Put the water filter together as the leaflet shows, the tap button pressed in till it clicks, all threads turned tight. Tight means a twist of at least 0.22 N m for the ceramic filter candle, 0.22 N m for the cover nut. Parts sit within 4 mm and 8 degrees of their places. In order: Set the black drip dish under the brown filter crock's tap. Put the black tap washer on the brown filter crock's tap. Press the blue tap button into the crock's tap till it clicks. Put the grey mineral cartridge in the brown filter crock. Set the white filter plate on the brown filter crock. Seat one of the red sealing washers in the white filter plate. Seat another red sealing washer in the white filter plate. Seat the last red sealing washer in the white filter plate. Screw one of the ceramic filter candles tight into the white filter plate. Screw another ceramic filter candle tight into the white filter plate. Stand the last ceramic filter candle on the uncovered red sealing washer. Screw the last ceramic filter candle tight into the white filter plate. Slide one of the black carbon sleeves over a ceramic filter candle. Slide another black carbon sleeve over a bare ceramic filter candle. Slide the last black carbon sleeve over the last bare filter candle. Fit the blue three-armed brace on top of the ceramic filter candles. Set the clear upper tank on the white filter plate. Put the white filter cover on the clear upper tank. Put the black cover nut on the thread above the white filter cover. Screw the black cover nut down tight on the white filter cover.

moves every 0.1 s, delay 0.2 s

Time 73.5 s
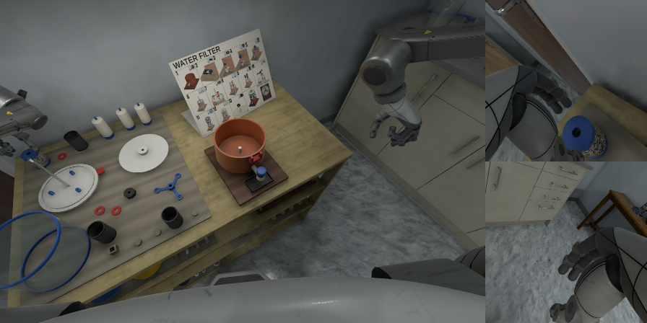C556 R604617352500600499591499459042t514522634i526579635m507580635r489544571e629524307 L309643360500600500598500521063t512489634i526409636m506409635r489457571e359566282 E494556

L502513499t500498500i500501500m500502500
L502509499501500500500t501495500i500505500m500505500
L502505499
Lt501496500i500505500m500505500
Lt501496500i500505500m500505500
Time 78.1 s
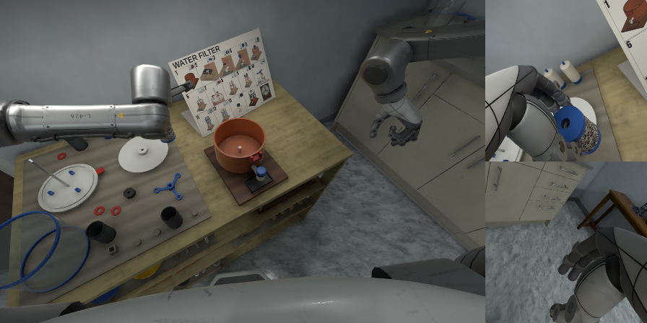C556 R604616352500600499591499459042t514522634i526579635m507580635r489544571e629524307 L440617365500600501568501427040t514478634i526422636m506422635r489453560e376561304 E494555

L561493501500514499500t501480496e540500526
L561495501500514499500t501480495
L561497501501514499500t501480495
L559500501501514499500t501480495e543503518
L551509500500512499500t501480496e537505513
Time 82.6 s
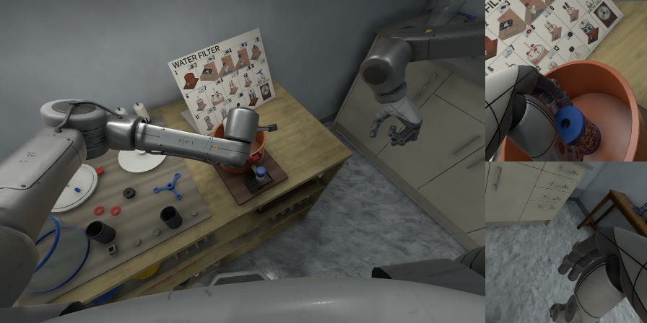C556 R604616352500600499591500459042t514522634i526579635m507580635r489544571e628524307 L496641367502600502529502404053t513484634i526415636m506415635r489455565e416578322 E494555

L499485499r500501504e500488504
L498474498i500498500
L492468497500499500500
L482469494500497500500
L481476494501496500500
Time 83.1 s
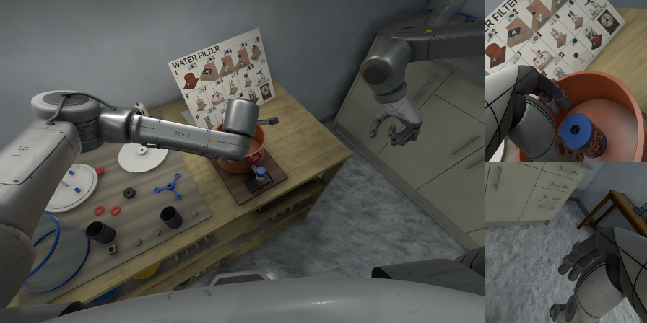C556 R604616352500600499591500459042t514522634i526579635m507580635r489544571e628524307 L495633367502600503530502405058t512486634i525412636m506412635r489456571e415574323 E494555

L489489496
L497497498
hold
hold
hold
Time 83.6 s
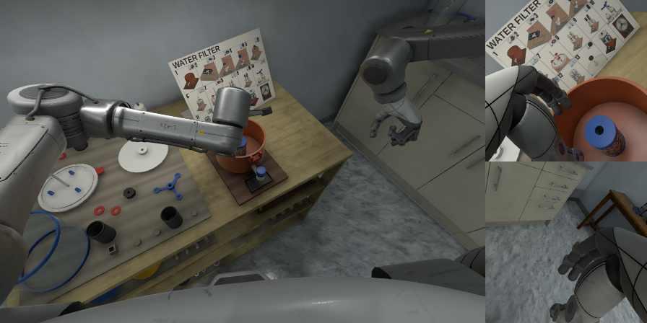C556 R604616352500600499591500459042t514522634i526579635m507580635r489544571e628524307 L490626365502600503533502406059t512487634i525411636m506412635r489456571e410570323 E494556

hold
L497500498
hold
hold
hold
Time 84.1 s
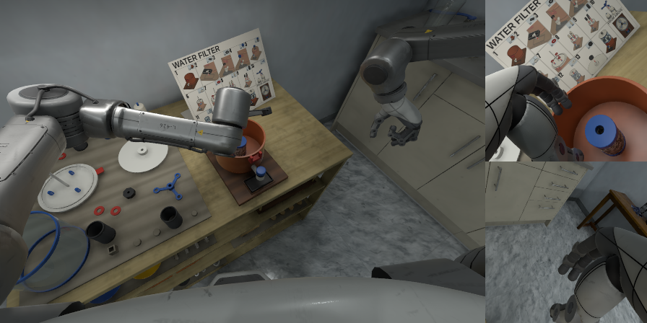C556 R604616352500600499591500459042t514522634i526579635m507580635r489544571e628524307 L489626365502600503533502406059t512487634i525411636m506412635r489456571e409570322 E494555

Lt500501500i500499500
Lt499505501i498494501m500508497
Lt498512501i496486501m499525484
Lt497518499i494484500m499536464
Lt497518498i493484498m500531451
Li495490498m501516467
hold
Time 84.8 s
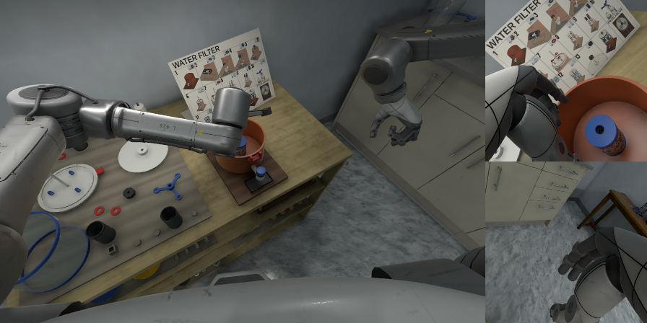C556 R604616352500600499591500459042t514522634i526579635m507580635r489544571e628524307 L489626365502600503533502406065t510501635i520395636m505444609r489456571e409570322 E494555

Lm501500494
hold
L490498496500498501500t501495501i500503501e495497499
L469495490501494501500t501492501i499506501e478495493
L451495484502491501500t502490500i500509500e463498485
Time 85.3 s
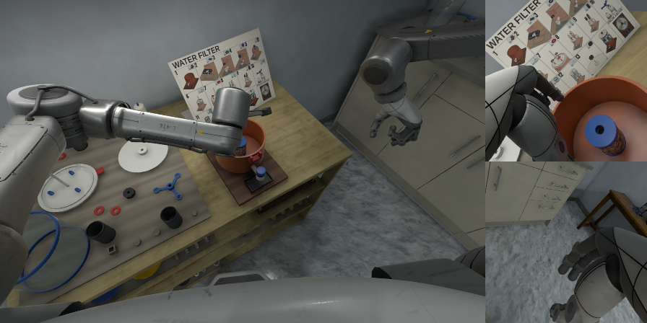C556 R604616352500600499591500459042t514522634i526579635m507580635r489544571e628524307 L489626365502600503534502406073t509510633i517390635m507453581r489456571e409570322 E494556

L442499482502489501500t502490500i500510500e459501480
L441504481502488501500t502490500i500509499e460502477
L442509481501488502500t502490500i500509500e461503475
L442512481501488503500t500499500i500501500e462502473
L441514482501488503500t500493500i500507500m500500499r500500499e463503470
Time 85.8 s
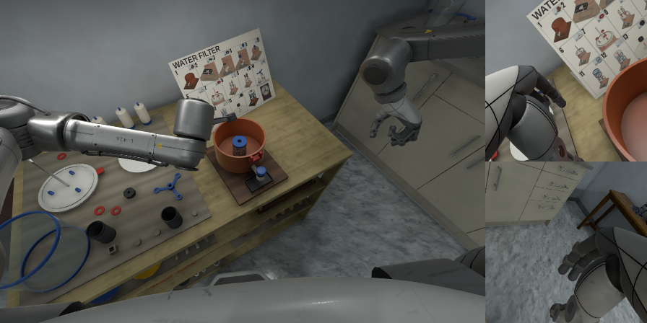C556 R604616352500600499591500459042t514522634i526579635m507580635r489544571e629524307 L462626357499600507550507414050t511495634i516404635m507453580r489456571e391569314 E494555

L441515482501488502500t500499500i500502500m499500500r500501500e465501468
L442515481501488502500t501496500i500504500e466500466
L442515481502489503500i500503500r500500501e469500465
L442515482502489503500t500491500i500511500m501500498r500499498e471497465
L443515482501488502500t500501500i500501500m501500500r500499500e474494466
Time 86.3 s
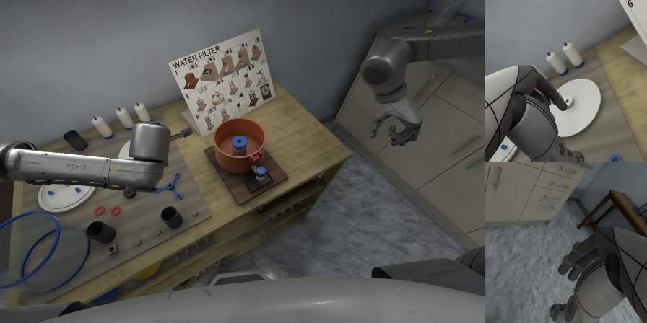C556 R604616352500600499591500459042t514522634i526579635m507580635r489544571e629524307 L430634347494599509568511427041t512489634i516410636m506453580r489457571e370570296 E494555

L443514482501488502500t500500499e477493466
L443514482501489503500t500502500r500501501e479491467
L442514482501489503500e482491468
L443515482501488503500e484491470
L444514482501488502500e487490473
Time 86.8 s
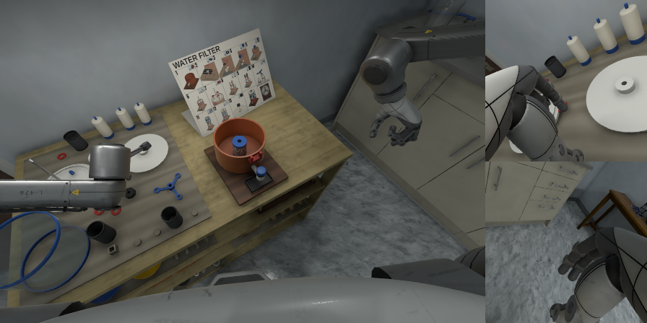C556 R604616352500600499591500459042t514522634i526579635m507580635r489544571e629524308 L398642338488599509581515444038t512487634i516412636m507453580r489456571e356566276 E494555

L446513483501489502500e489492474
L451512485501491503500e492494479
L461510487501492502500e495493487
L474507491501494502500
L486503495
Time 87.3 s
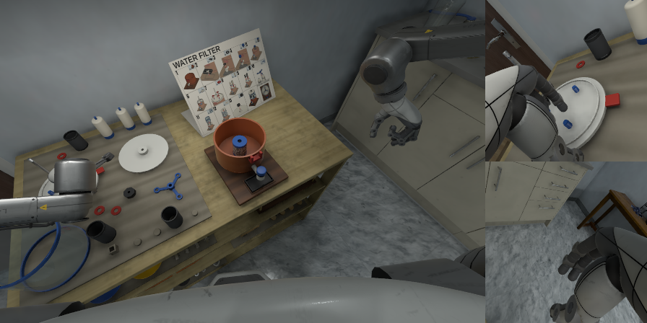C556 R604616352500600499591500459042t514522634i526579635m507580635r489544571e629524308 L369650329482598508590520461038t512487634i516412636m507453580r489457571e349561261 E494555

L495501498
hold
L500499499
hold
L501500499
L502503499500499500500
L502508500
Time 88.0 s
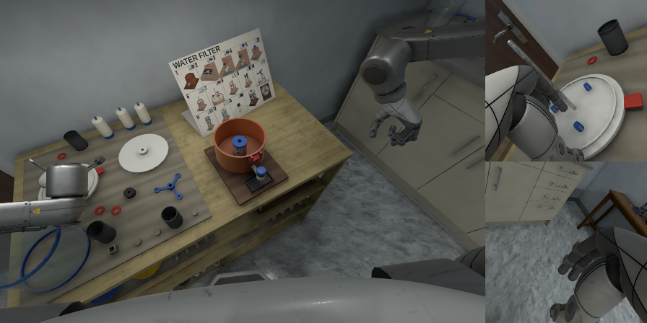C556 R604616352500600499591499459042t514522634i526579635m507580635r489544571e629524308 L363652327480598508591521465038t512486634i516412636m507453580r489457571e348560258 E494555

L503514500
L502516499t501497500i500503500
L501512499t501495500i500505500
L501507499i500505500
Li500505500
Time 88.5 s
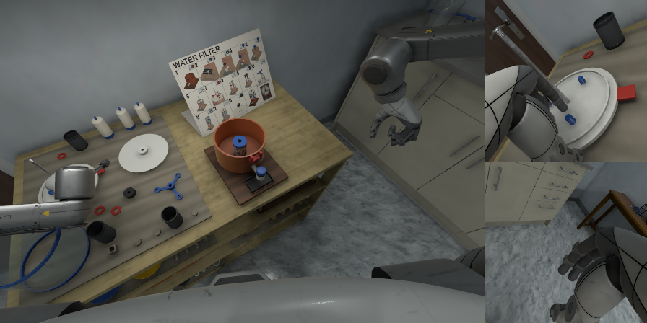C556 R604616352500600499591499459042t514522634i526579635m507580635r489544571e629524308 L364657327480598507592521466037t513486634i516412636m507453580r489457571e349564260 E494556

Lt500498500i500505500
L500499499i500501500
Lt501497500i500499500
Lt500496499i500506499
Lt500489498i501515497m500500497r500499498
Lt501482497i502521496r500500497
Lt501481496m500500496r500500497
Lt501479496i502520496m500500497r500500497
L500498499500500500500t501479496m500500497r500500497
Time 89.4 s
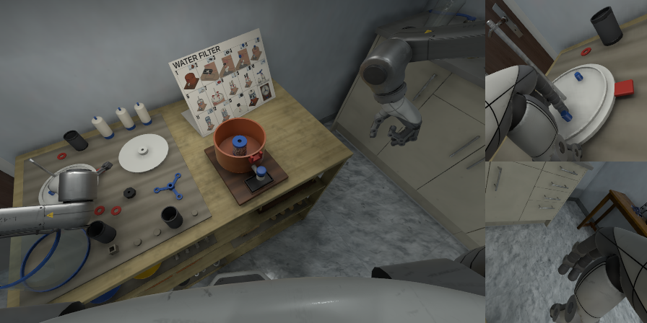C556 R604616352500600499591499459042t514522634i526579635m507580635r489544571e629524308 L365660327480598507592521466028t514480634i516420635m507453578r489457569e350566260 E494555

L500495500t501480496i503520496m500500497r500500497
L500491500t501480496m500500497r500500497
L501484499t501479496m500500497r500499497
L501480499t501479496m500500497r500499497
L501478499t501479496m500500497
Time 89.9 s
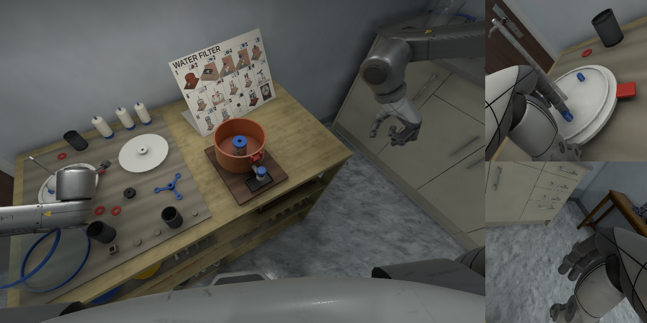C556 R604616352500600499591499459042t514522634i526579635m507580635r489544571e629524308 L365657327481598507592520466027t514480634i517420636m507453573r489456564e349565260 E494555

L500480499t501480496m500500497r500499498e499488501
L500486499t501480496m500499498
L500491499t501480496m500499498r500499499
Lt501480496r499498499
Lt501479496
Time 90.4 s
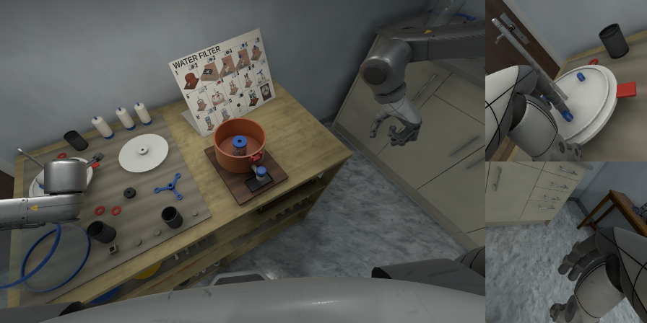C556 R604616352500600499591499459042t514522634i526579635m507580635r489544571e629524308 L365649327481598507592520466028t514480634i517420636m507452568r489455561e348558258 E494555

Lt502479496
Lt502480496
Lt502480496
Lt502480496
L501498500t502480496
L502498500t502480496
Lt502479496
Lt502479496
Lt502480496
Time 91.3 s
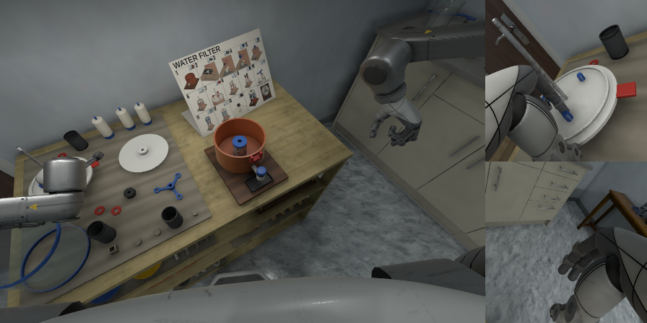C556 R604616352500600499591499459042t514522634i526579635m507580635r489544571e629524308 L365648328481598507592520466028t514480634i517420636m507452567r488453560e348558258 E494556

Lt502480496
L504497501501501501500t502480496
L509496504501504501500t502479496
L519493509500508501500t502480496
L528489513500511501500t502480496
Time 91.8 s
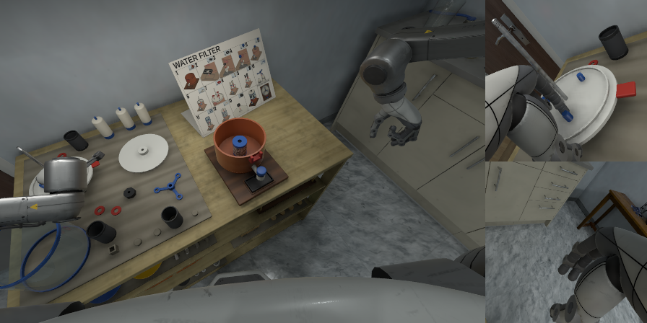C556 R604616352500600499591499459042t514522634i526579635m507580635r489544571e629524308 L366648328481598507591521465028t514480634i517420636m507452567r488453560e348558259 E494555

L536486517501514501500t502480496e506504517
L542485520501517500500t502480496e507502520
L544484520501518500500t502479496e507503519
L544484519501518500500t502480496e508504519
L544484518501518500500t502480496e509503520
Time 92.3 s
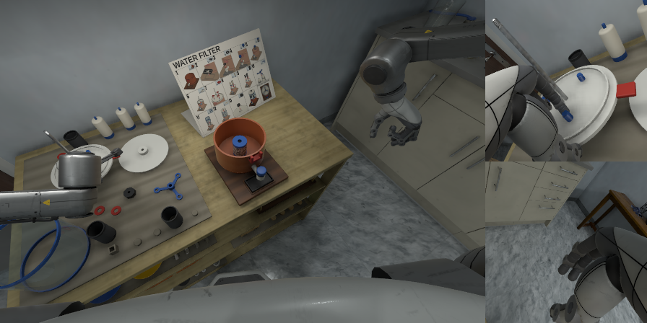C556 R604616352500600499591499459042t514522634i526579635m507580635r489544571e629524308 L382642337482598512581521445028t514480634i517420636m507452567r488453560e350560265 E494555

L545484517501518500500t502480496e509501521
L545484515501518500500t502479496e510501521
L546484514501518500500t502479496e509501520
L546483512501518500500e511500521
L546483510501518500500e511500520
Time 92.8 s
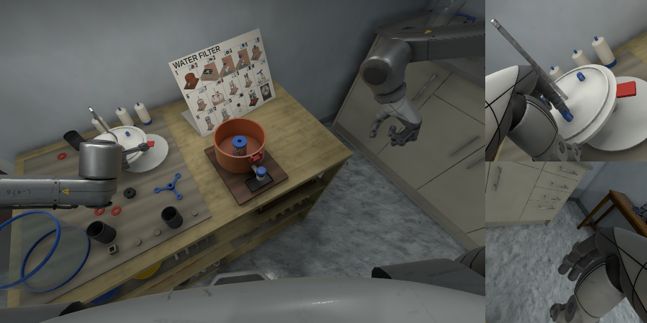C556 R604616352500600499591499459042t514522634i526579635m507580635r489544571e629524307 L406635347487598517558521421028t514480634i517420636m507452567r488453560e355561276 E494556

L547484508501519499500e512498520
L547484506501519499500e514498521
L548485505501518499500e514499521
L548487503501518499500e515499521
L548490501501519500500e516500521
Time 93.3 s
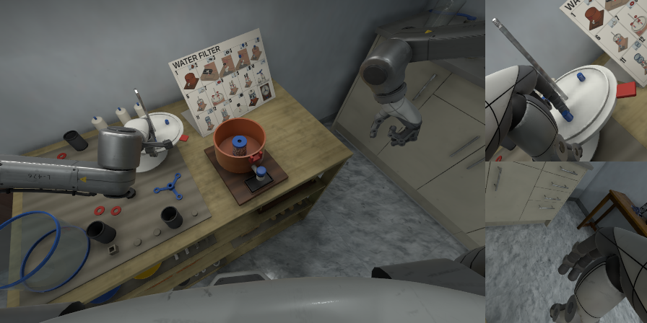C556 R604616352500600499591499459042t514522634i526579635m507580635r489544571e629524307 L433626353494598521527522406028t514480634i517420636m507452567r488453560e362560288 E494555

L548492499501519500500e516502520
L549494498501518499500e517503520
L549496497501518498500e520504520
L549498496501519499500e521503520
L548499495500519499500e522503519
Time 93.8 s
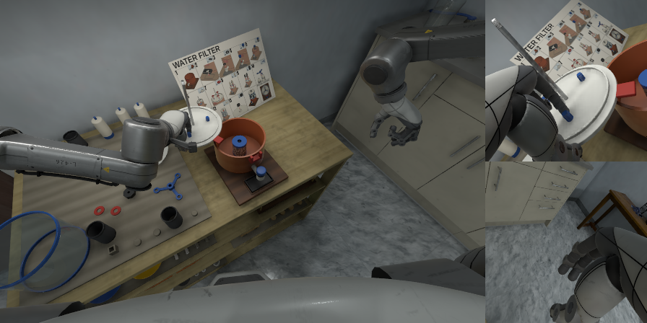C556 R604616352500600499591499459042t514522634i526579635m507580635r489544571e629524307 L460622354502598522493522403028t514480634i517420636m507452567r488453560e371561300 E494556

L543500495500516499500e521504517
L536503495501513498500e518507513
L524504496501509498500e512506508
L512504498500505499500
L504502498500502499500
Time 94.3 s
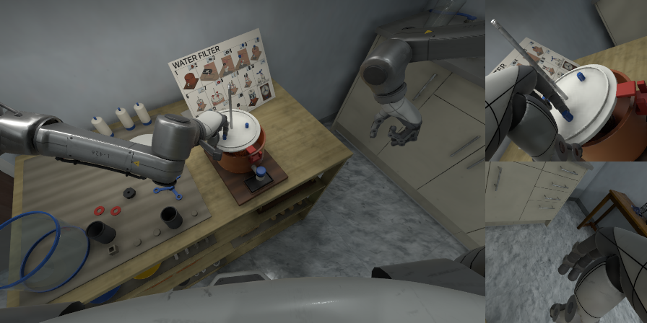C556 R604616352500600499591500459042t514522634i526579635m507580635r489544571e628524307 L485623352509598520463522410028t514480634i517420636m507452567r488453560e383563310 E494555

hold
L499498499501500499500
L499498499
L499499499501500499500
hold
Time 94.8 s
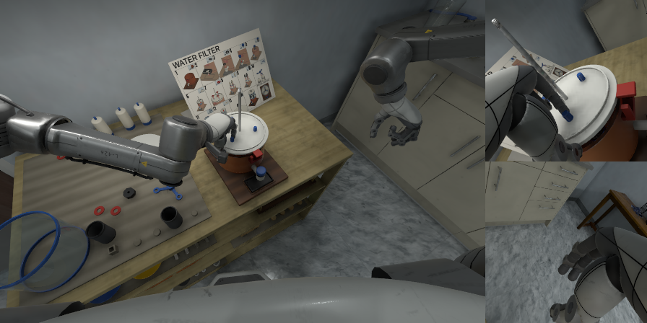C556 R604616352500600499591500459042t514522634i526579635m507580635r489544571e629524307 L489624352511598519459522412028t514480634i517420636m507452567r488453560e385564311 E494555

L499500499
L499501499501499499500
L498503498
L498503498501499499500
L499502498500499499500
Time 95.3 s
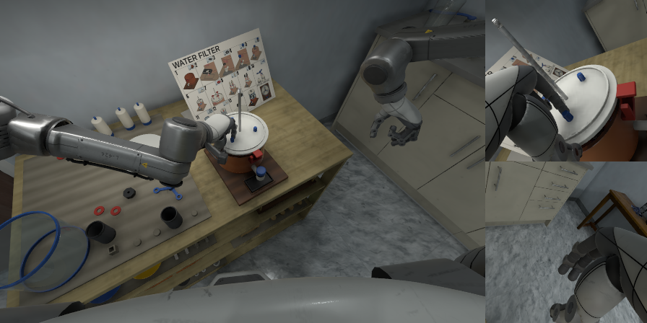C556 R604616352500600499591500459042t514522634i526579635m507580635r489544571e629524307 L489625352511597520459523412028t514480634i517420636m507452567r488453560e385565311 E494555

L499500499
L499500499
L498500499501501499500
L498500499501502499500
L498499499501502500500
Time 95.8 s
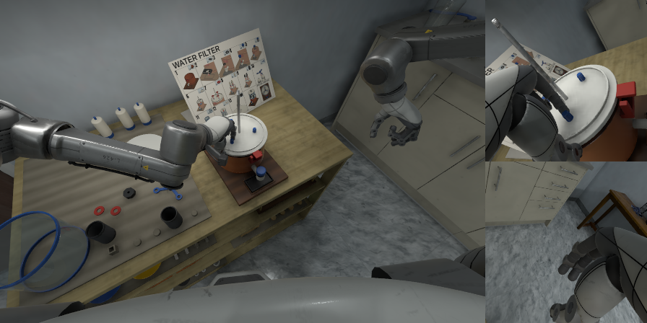C556 R604616352500600499591500459042t514522634i526579635m507580635r489544571e629524307 L488627352512597520460523411028t514480634i517420636m507452567r488453560e385567310 E494555

L498499499501502500500
hold
L499499499
L500500498500499499500
L500501498
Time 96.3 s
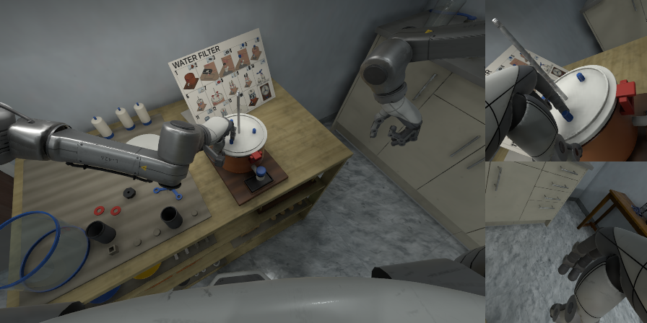C556 R604616352500600499591500459042t514522634i526579635m507580635r489544571e629524307 L488627352512597520458523412028t514480634i517420636m507452567r488453560e384567309 E494556

L500502498501499500500
L500502499
L499502499
L499502499
hold
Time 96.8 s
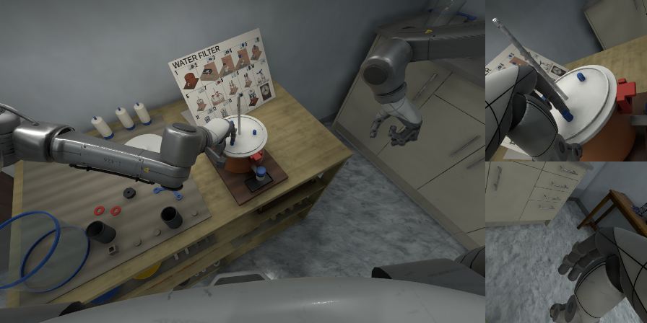C556 R604616352500600499591500459042t514522634i526579635m507580635r489544571e629524307 L488629352512597520459523412028t514480634i517420636m507452567r488453560e385568310 E494556

hold
L499499499500500500500t504483497i501517496
Lt502493499i500507499
Lt500501500i500499500
hold
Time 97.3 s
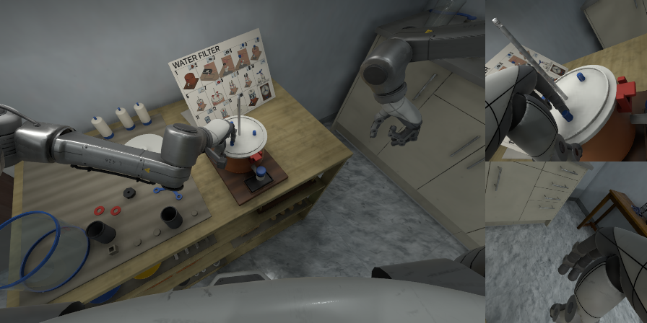C556 R604616352500600499591500459042t514522634i526579635m507580635r489544571e629524307 L488630352512597519459522412028t514480634i517420636m507452567r488453560e385569310 E494556

hold
Lt500501500i500499500
Lt500502500i501498500
Lt499503500i500497500
hold
Lt500501500m500501505r500502504
Lm500502508r501503507
L499497498t500501500i500498500m500502508r501502508
L499492498m500500507r500501506
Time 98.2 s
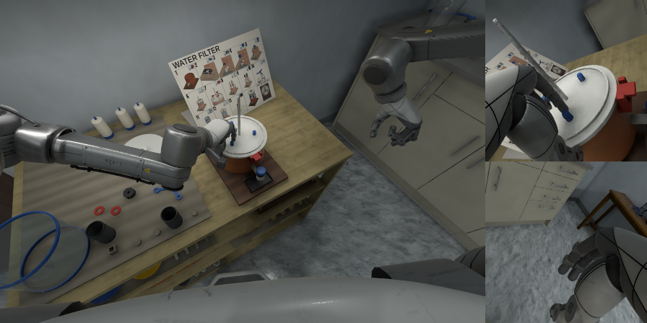C556 R604616352500600499591500459042t514522634i526579635m507580635r489544571e629524307 L488630352512597520459523412034t513484634i517415636m507452570r489454562e385569310 E494555

L497486499m500499505r500501504e498487502
L493481500500498500500r500501503e494482501
L483482501499495500500i499500500e489483496
L471486501499492500500e482486489
L457494503499489501500e476489482
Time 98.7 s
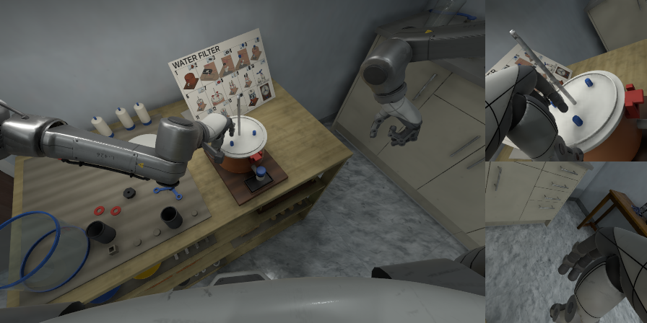C556 R604616352500600499591500459042t514522634i526579635m507580635r489544571e628524307 L486623352512597520461523411036t513485634i517413636m507453579r489457571e383564310 E494555

L449502504498486501500e474492478
L463503503498490501500
L485501500499496501500
hold
hold
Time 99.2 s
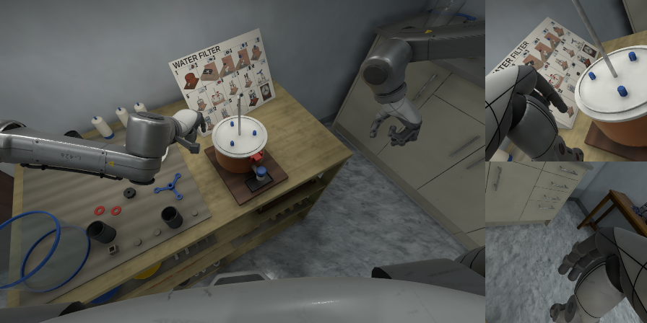C556 R604616352500600499591500459042t514522634i526579635m507580635r489544571e629524308 L466622354507598519478520405036t513485634i516413636m507453580r489457571e372559301 E494556

hold
Lt500501500i500497500
Lt498508501i500490501
Lt497517501i500481500
Lt497521499i501481499
